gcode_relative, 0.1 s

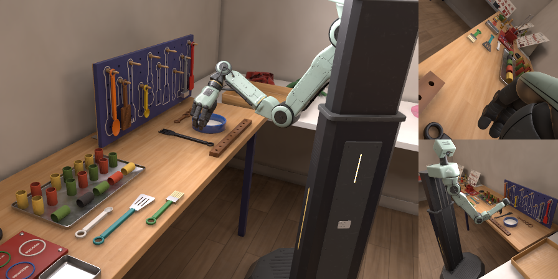R 299 483 84, -3 20 -98, -82 55 14, 28, tips 19 33 148, 31 80 150, 8 80 150, -13 48 79. Base. Camera -1281 648 744, 90 -11 -42, -10 -99 5

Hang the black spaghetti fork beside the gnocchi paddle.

G91 G1 X-0.5 Y0.7 Z-0.7 A-0.1 B0.2 C-0.2 S28.2
